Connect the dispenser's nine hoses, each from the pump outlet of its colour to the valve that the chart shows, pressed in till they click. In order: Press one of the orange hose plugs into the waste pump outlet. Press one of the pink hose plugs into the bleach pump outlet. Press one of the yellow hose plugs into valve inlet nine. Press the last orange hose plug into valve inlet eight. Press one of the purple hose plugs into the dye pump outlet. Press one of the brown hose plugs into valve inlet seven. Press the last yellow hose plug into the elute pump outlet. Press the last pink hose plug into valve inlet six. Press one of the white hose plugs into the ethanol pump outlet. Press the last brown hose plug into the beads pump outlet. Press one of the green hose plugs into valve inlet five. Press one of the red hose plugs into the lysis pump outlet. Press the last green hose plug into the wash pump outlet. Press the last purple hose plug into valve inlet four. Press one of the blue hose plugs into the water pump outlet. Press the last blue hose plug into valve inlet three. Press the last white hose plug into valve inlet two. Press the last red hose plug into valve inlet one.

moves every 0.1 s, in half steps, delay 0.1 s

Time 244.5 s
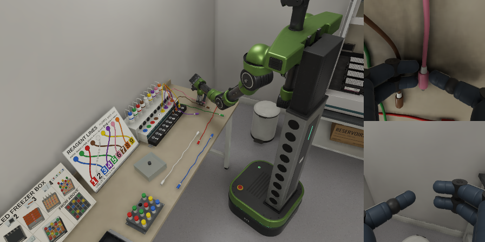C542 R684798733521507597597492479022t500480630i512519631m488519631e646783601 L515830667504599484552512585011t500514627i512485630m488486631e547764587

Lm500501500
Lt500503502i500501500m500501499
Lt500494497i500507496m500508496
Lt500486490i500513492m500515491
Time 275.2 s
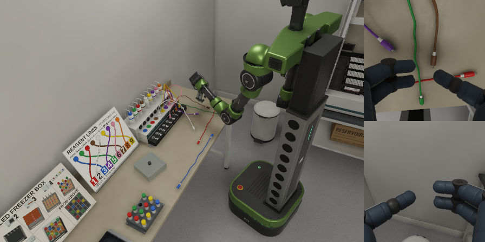C542 R684797733521507597597492479022t500480630i512519631m488519631e646783601 L517807650503600501561497579022t500520630i512480630m488481631e554776568

L522554506
L509542501
L504526498498500499500
L502514497
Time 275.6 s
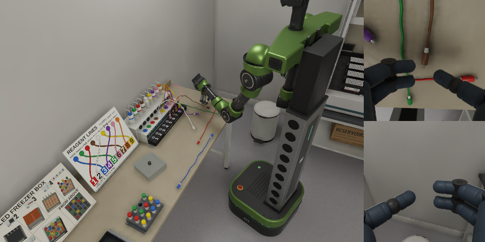C542 R684797733521507597597492479022t500480630i512519631m488519631e646783601 L523816652508599493556501583022t500520630i512480630m488481631e555775570

hold
hold
L501500498
hold
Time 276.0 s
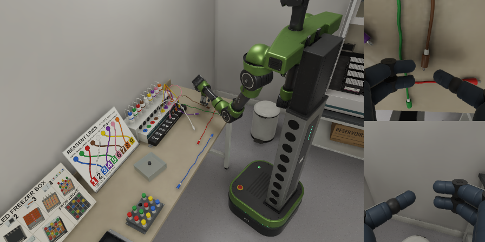C542 R684797733521507597597492479022t500480630i512519631m488519631e646783601 L523818652508599492556502583022t500520630i512480630m488481631e555775570

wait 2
L500502500496502502500
L500508500490504505500
L500522500486506508500
L501532498483506508500
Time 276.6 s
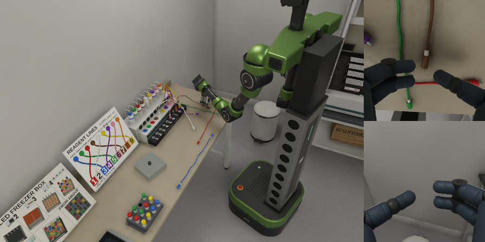C542 R684797733521507597597492479022t500480630i512519631m488519631e646783601 L523819652506599489557505582022t500520630i512480630m488481631e555775571

L501540498
L501542498
L501540498
L499536497
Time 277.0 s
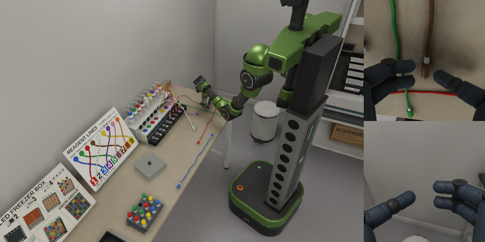C542 R684797733521507597597492479022t500480630i512519631m488519631e646783601 L523825652503598483559512580022t500520630i512480630m488481631e555774573

L499530497
L499524497
L501516498
Lt500497501i500504500m500504500
